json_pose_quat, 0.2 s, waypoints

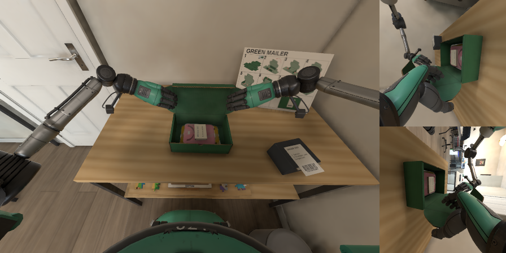R 540 -200 163, 62 36 -70, -50 87 0, 77, tips 15 2 125, 21 94 126, 4 94 126, -12 91 122, -27 91 109. L 547 113 163, 61 -37 -70, 52 86 0, 72, tips 15 -3 124, 21 -89 126, 4 -90 125, -13 -91 122, -27 -90 109. Base. Head 1 45. Camera 121 1 519, 63 1 -77, 1 -100 0
{"right": {"position": [0.540, -0.200, 0.163], "rotation": [0.377, -0.236, 0.890, 0.099], "gripper": 0.077, "thumb": [0.015, 0.002, 0.125], "index": [0.021, 0.094, 0.126], "middle": [0.004, 0.094, 0.126], "ring": [-0.012, 0.091, 0.122], "little": [-0.027, 0.091, 0.109]}, "left": {"position": [0.547, 0.113, 0.163], "rotation": [0.371, 0.249, 0.889, -0.102], "gripper": 0.072, "thumb": [0.015, -0.003, 0.124], "index": [0.021, -0.089, 0.126], "middle": [0.004, -0.090, 0.125], "ring": [-0.013, -0.091, 0.122], "little": [-0.027, -0.090, 0.109]}, "base": [0.000, 0.000, 0.000], "head": [0.012, 0.789]}

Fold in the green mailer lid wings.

{"right": {"position": [0.543, -0.197, 0.162], "rotation": [0.377, -0.236, 0.890, 0.098], "gripper": 0.070, "thumb": [0.015, 0.006, 0.125], "index": [0.021, 0.090, 0.126], "middle": [0.004, 0.088, 0.126], "ring": [-0.012, 0.086, 0.122], "little": [-0.028, 0.088, 0.109]}, "left": {"position": [0.550, 0.111, 0.162], "rotation": [0.372, 0.247, 0.889, -0.101], "gripper": 0.068, "thumb": [0.015, -0.007, 0.124], "index": [0.021, -0.086, 0.126], "middle": [0.004, -0.089, 0.125], "ring": [-0.013, -0.086, 0.122], "little": [-0.027, -0.088, 0.109]}, "head": [0.009, 0.788]}
